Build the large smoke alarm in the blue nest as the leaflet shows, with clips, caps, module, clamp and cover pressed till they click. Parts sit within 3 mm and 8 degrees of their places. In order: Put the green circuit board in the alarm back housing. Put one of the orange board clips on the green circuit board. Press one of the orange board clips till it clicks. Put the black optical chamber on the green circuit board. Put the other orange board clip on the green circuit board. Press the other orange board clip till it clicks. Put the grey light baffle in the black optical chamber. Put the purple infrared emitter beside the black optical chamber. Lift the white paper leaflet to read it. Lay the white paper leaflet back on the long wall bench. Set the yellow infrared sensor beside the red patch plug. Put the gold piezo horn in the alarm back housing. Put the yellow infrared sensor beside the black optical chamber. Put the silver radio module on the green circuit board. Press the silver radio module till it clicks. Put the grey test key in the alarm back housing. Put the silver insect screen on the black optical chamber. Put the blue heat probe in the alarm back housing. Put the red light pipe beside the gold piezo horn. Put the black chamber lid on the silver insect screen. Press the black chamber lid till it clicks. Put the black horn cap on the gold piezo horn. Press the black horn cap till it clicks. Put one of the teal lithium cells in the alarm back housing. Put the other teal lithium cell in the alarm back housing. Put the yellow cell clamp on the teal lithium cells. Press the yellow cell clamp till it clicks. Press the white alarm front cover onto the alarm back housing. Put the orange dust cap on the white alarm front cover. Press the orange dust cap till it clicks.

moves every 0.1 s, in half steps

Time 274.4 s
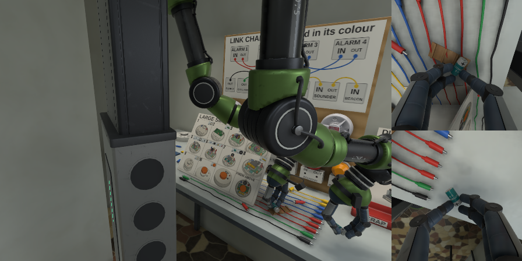C515 R599602368507600502597493478008t500486645i512514647m488509645e533521339 L568610410498599512418505443007t500513645i512486647m488491645e507517431

L498456499
L498468499
hold
hold
L497498501
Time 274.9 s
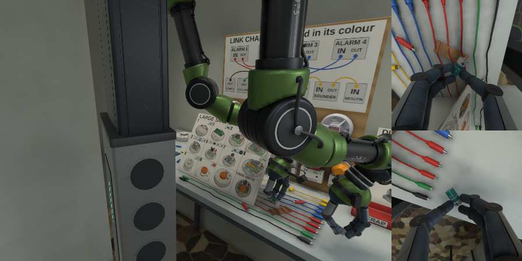C515 R599602368507600502597493478008t500486645i512514647m488509645e533521339 L568604410498599512418505443007t500513645i512486647m488492645e504518431

hold
hold
R474490501501502498500 L471490485498500499500
R447482499 L445482472496500500500
R418476498501502498500 L409472465492502498500
R403470496501502498500 L388466469489504498500
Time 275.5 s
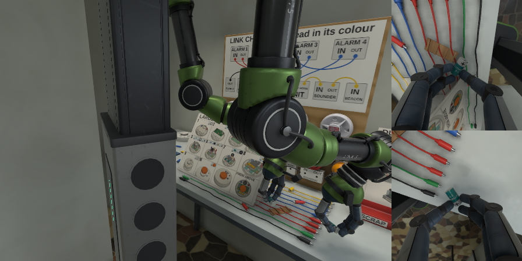C515 R593599368508600502597493477008t500486645i512514647m488509645e525521336 L560601406498599510418504443007t500513645i512486647m488492645e496520433

R389466495 L374468486486504496500
R385464495501504503500 L373476502485504498500
R387464494501504505500 L385484518487502499500
R396466492500504507500 L404492525491502499500
R410470491 L440496518
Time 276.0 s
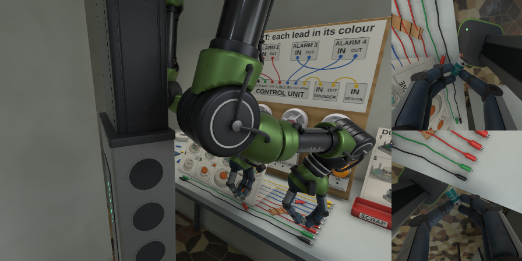C515 R568592366506600502596494474008t500486645i512514647m488509645e505516326 L535596406500600501417501445007t500513645i512486647m488492645e469520440

R423474492500502504500 L472498509
R450484494
hold
Rt500503499i500493497
hold
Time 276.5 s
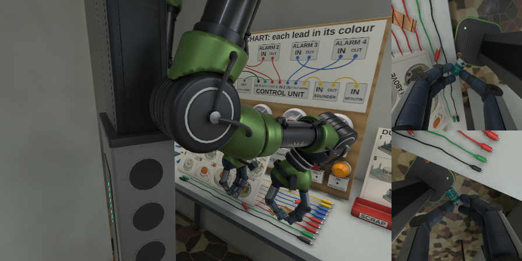C515 R558588365505600502596496473008t500486645i512513647m488509645e498513321 L531596407500600500417500445007t500513645i512486647m488492645e466519442

hold
hold
hold
R498498499
hold
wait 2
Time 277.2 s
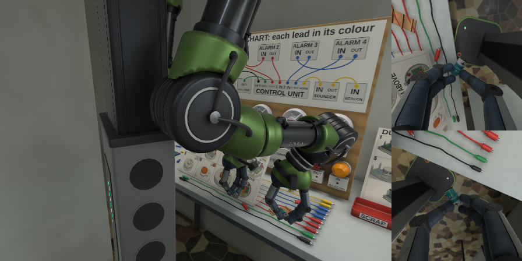C515 R558588365504600502596496474008t500486645i512513647m488509645e498513321 L531596407500600500416500445007t500513645i512486647m488492645e466519442

B500502502
B500508508
B500517516
Lt500497499i500508497 B499526525
L495500508 B499535533
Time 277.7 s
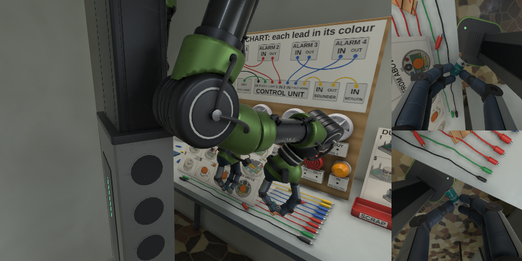C515 R555588375504600503598497479008t500486645i512513647m488509645e497513327 L526596416500600500420500440007t500513645i512486647m488492645e460519446

B498542540
B498549547
B497555553
B497559557
B496562560
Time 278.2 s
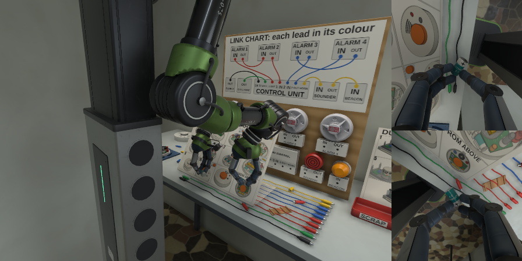C515 R539588413504600503600496498008t500486645i512513647m488509645e492513352 L502596447500600500433500426007t500513645i512486647m488492645e433519463

B496565563
B496566564
B496566564
B496565562
B496562560
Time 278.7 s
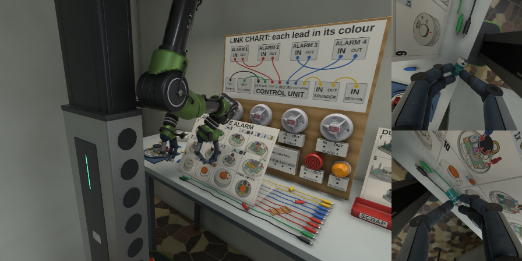C515 R509588453503600504598496522008t500486645i512513647m488509645e478513383 L465596478500600500452500412007t500513645i512486647m488492645e395519477

B497558556
R500500496 B497553551
B498546545
B498539539
B499532531
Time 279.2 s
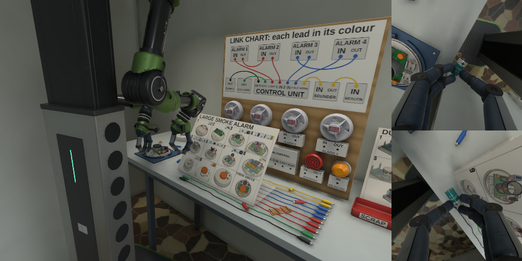C515 R481588477503600504592496538008t500486645i512513647m488509645e463513404 L434596494500600500468500405007t500513645i512486647m488492645e364519481

B499524523
B500515514
B500506506
hold
hold
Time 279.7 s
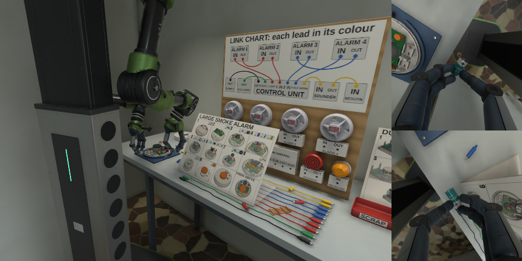C515 R476588481502600504591496542008t500486645i512513647m488509645e458513409 L428596496500600500471500404007t500513645i512486647m488492645e356519481

R494480506502502499500 L498474501 B500500500
R482464521504502499500 L485448505501500497500
R462470547502502499500 L458438515507502491500
R445492568498502501500 L430444525514502485500
R430512590498504501500 L411460531515504482500
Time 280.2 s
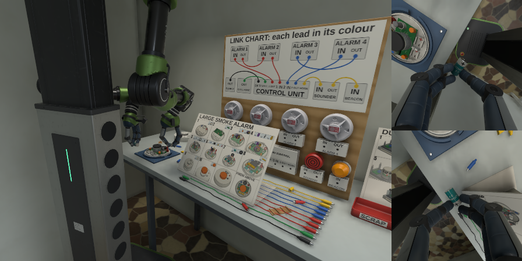C515 R469585490503600505591495540008t500486645i512513647m488509645e464514410 L420586499506600505471507405007t500513645i512486647m488492645e348517476

R421522602 L412476533514506485500
R414526613501506502500 L436510524510508492500
R413528615501506502500 L465540514504506501500
R415530613501506502500 L487542507
R423536601501506502500
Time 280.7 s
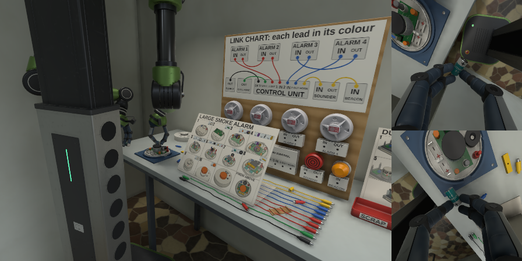C515 R451591514504600504593495537008t500486645i512513647m488509645e474520431 L410590504511599509467512406007t500513645i512486647m488492645e341513466

R442550576
R463564547
R484566521
R496558506
R502536499
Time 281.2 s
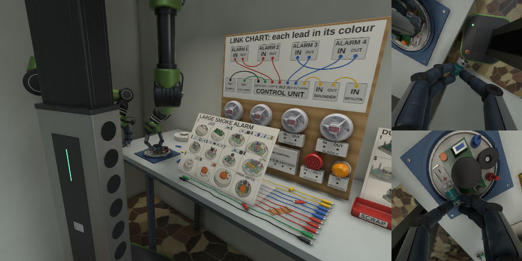C515 R444603522503600504593496535008t500486645i512513647m488509645e473521445 L410590504510599509467512406007t500513645i512486647m488492645e342513466

R501518497
hold
hold
hold
R499502496503500501500
R497506497
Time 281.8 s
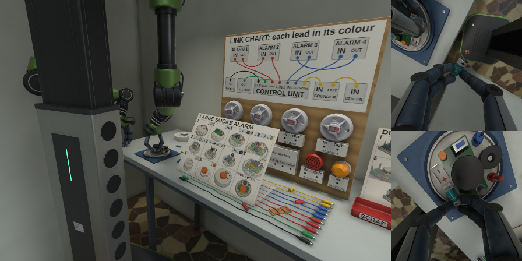C515 R444605522502600505593496535008t500486645i512513647m488509645e473521445 L410590504510599509467512406007t500513645i512486647m488492645e342513466

R497510497
R497512499
R498510501
R496506501
R498506501
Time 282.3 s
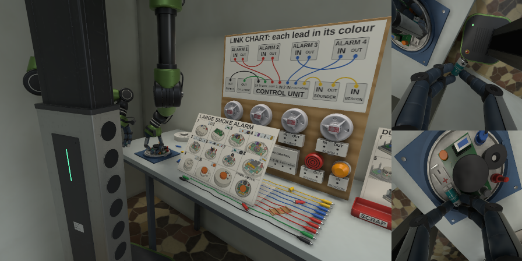C515 R443607522502600505593496535008t500486645i512513647m488509645e473521446 L410590504510599509467512406007t500513645i512486647m488492645e342513466

R500510500
R500510500
R499506498
Rt500504499i500494499
R501502497
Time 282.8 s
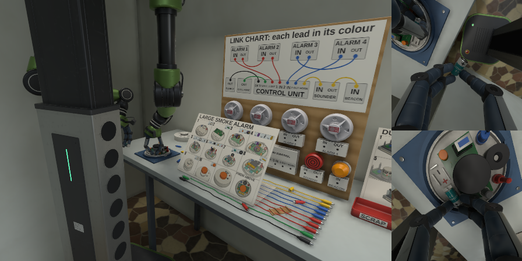C515 R443609522502600505593496535008t500486645i512513647m488509645e472521447 L410590504510599509467512406007t500513645i512486647m488492645e342513466

hold
hold
hold
Rt500502499i500497499
Rt500501500i500501500
Rt500498500i500502500m500502500
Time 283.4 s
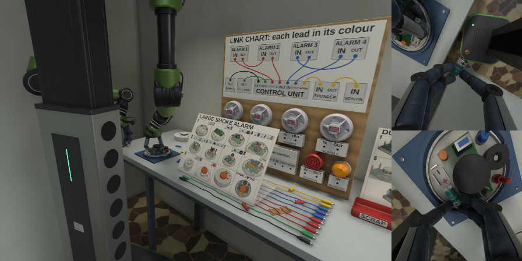C515 R443609522502600506593496535009t500485646i512513647m488509645e473521446 L410590504510599509467512406007t500513645i512486647m488492645e342513466

Rt500497500i500503500m500503500
hold
Rt500498500
R501496497i500503501
R501488497t500498500i500504501
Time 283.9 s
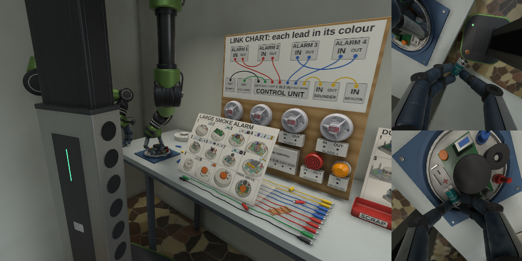C515 R443608522502600505593496535013t500483645i512514647m488512645e473521446 L410590504510599509467512406007t500513645i512486647m488492645e342514466

R499470498i500504501
R499450498t500500501i500502500m500501500
R499448498i500500499m500502501
R501466497t500501500m500503501
Ri500499500
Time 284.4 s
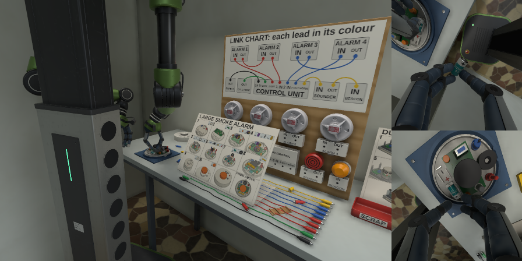C515 R443600522502600505593496535015t500483646i512516646m488514646e473521444 L410590504510599509467512406007t500513645i512486647m488492645e342513466

R500496500
hold
hold
R509476501500490500500t500491500i500508500m500509500
R519456506500476500500t500483500i500516500m500518500
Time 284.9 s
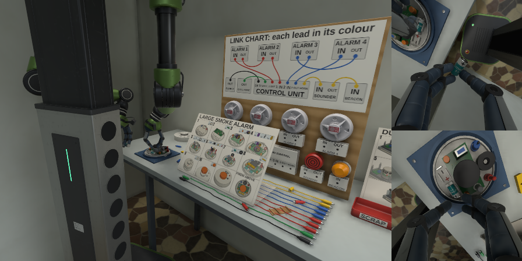C515 R444598523502600505592496538022t500480645i512519647m488518646e473521444 L410590504510599509467512406007t500513645i512486647m488492645e342514466

R536456513498454501500t500476500i500524500m500525500
R549474519500434500500t500480500i500520500m500521500
R561492523506420498500t500488500m500513500
R568502525513414495500
R570506524522412490500
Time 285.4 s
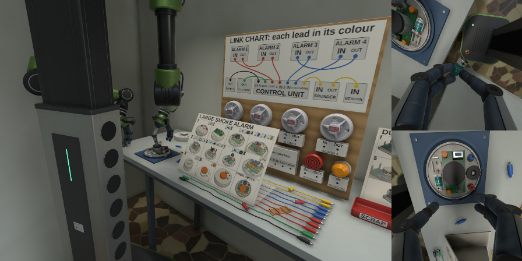C515 R456594528499599511560492579067t500458646i512541647m488541647e472521450 L410590504510599509467512406007t500513645i512486647m488492645e342513466

R569506522527410486500 L500496500
R567506521526408484500 L504480505501500497500
R564506520517408481500 L512464515504498494500
R562506521508406480500 L528474539509494495500
R561506523496406478500 L548494564509492497500
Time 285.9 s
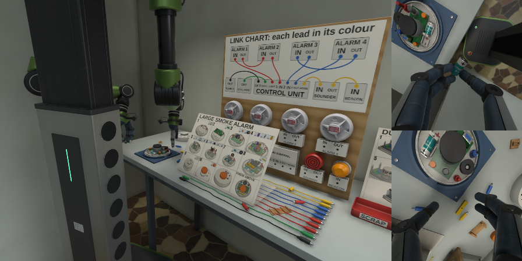C515 R470595533496597524494476597067t500457646i512541647m488542647e473520452 L413586508513598512470516406007t500513645i512486647m488492645e343514466

R562506525486406479500 L565516588510492499500
R563508529476410481500 L574526601509492501500
R562512527469418483500 L575532605506494504500
R557520524466428487500 L571536598501496508500
R545540518475444490500 L552550571496500512500
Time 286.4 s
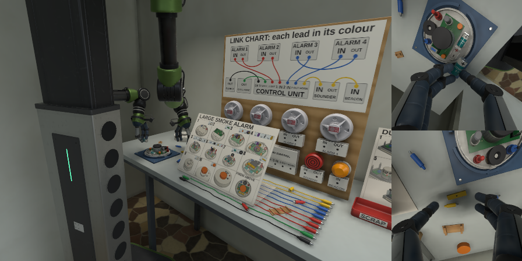C515 R483598539498600503436497577067t500457646i512541647m488542647e473518466 L428593530509598516473518405007t500513645i512486647m488492645e362520479

R530556513487460494500 L532564542492504513500
R516548503497478497500 L512566515
L503556503498502505500
L499534498
L499516496
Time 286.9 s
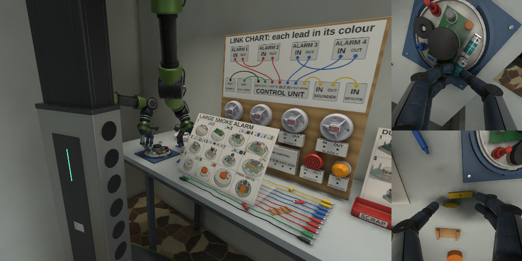C515 R486606540500600500426500567067t500457646i512541647m488542647e473517472 L431605534504599513471513405007t500513645i512486647m488492645e372521488

hold
hold
hold
L502502499
L502504499
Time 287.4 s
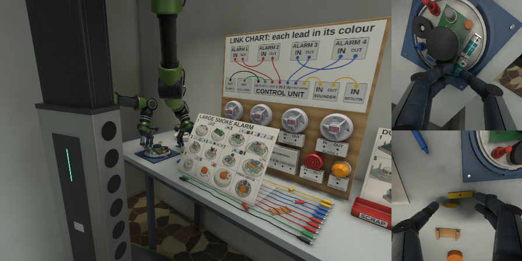C515 R486606540500600500426500567067t500457646i512541647m488542647e473517472 L431605534504599513471513405007t500513645i512486647m488492645e372521488

L502510499499498498500
L500512500
L498510501
L498506501
L498506501
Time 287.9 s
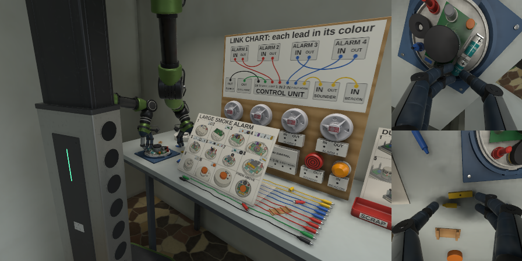C515 R486606540500600500426500567067t500457646i512541647m488542647e473517472 L431607534504599512472513405007t500513645i512486647m488492645e373521489

L500508500
L499506498
L499506498
L499506498
hold
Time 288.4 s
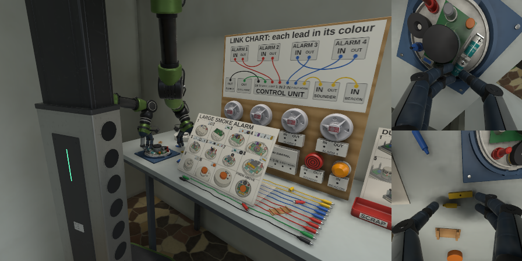C515 R486606540500600500426500567067t500457646i512541647m488542647e473516472 L431608534504599512472513405006t500512645i512486647m488492645e373521489

hold
Lt500499500i500504499
Lt500501500i500501500
Lt500502500i500499500m500498500
Lt500503500i500498499m500497500
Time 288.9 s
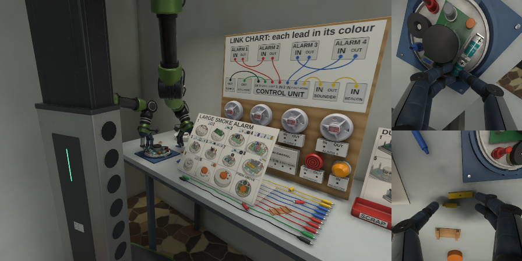C515 R486606540500600500426500567067t500457646i512541647m488542647e473517472 L431608534504599512472513405007t500512644i512485648m488491645e373521489

hold
Lt500503501i500498500
L499498498
L499488498t500504502i500498501
L499472498t500504502i500497501
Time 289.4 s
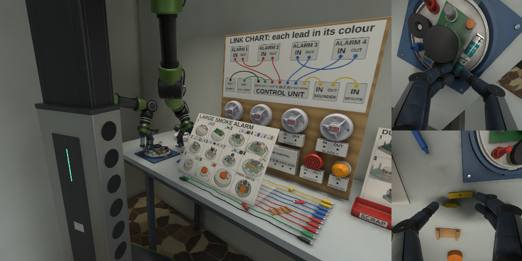C515 R486606540500600500426500567067t500457646i512541647m488542647e473517472 L431607534504599512472513405012t500515645i512484647m488489645e373521489

L499450498t500501500
L499448498i500500499m500497501
L499464498i500502499
Lt500501500m500497501
Lt500501501m500498501
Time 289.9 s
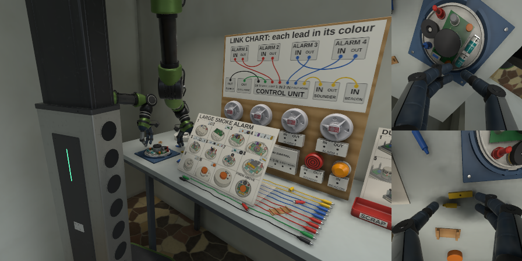C515 R486606540500600500426500567067t500457646i512541647m488542647e473517472 L431600534504599512472513405014t500516645i512484647m488486646e371521487

hold
Lm500499500
R497506499t500503500i500498500m500498500 Lm500499500
R494516502t500510499i500493499m500492499
R491526503t500504500i500497500m500497500
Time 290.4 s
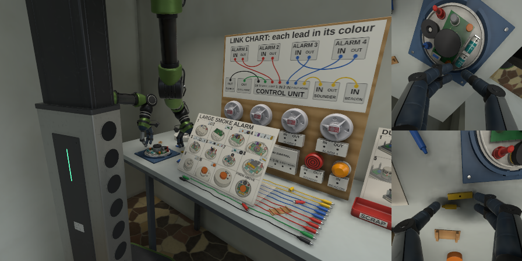C515 R486607540500600500426500567058t500462645i512538647m488538646e473516473 L431600534504599512472513405015t500517646i512484647m488485647e371521488

R489532504t500499500i500500499m500499500
R490534501500498500500i500502500m500502500
R494530500
R497522499m500501500
hold
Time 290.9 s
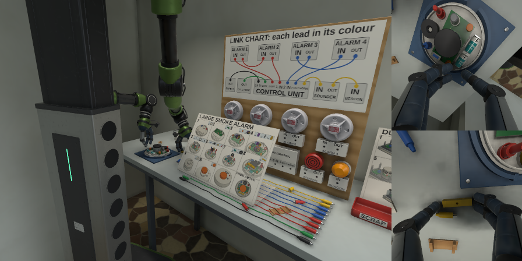C515 R484614541500600499425500567062t500460645i512539646m488539646e472515478 L431600534504599512472513405015t500517646i512484647m488485647e371521488

hold
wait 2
Rt500504500i500496500m500496500
Rt500505500i500495500m500495500
R501504497
R501504497t500505500i500495500m500495500
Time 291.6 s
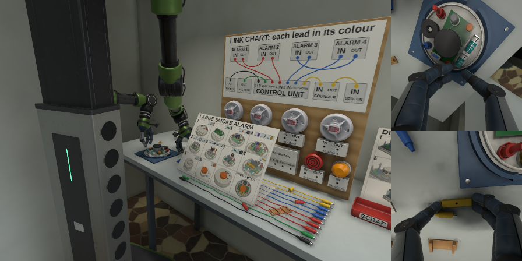C515 R484614541500600500425500567056t500462645i512536646m488536646e472514478 L431600534504599512472513405015t500517646i512484647m488485647e371521488

Rt500505500i500495500m500495500
hold
Rt500505500i500495500m500496500
Rt500502500i500499500m500499500
Rt500503499i500498500m500498500
R501498497
R501492497t500504500i500497500
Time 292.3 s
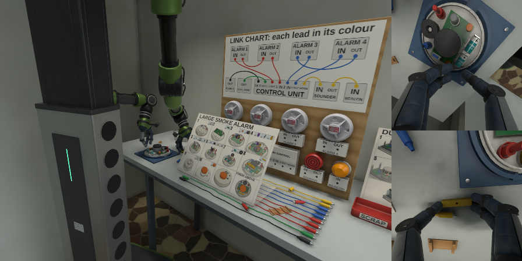C515 R484614541500600500425500567051t500465645i512534646m488533646e472514478 L431600534504599512472513405015t500517646i512484647m488485647e371521488

R501482497t500503500m500498500
R499470498
R499460496
R499456496
R499468498
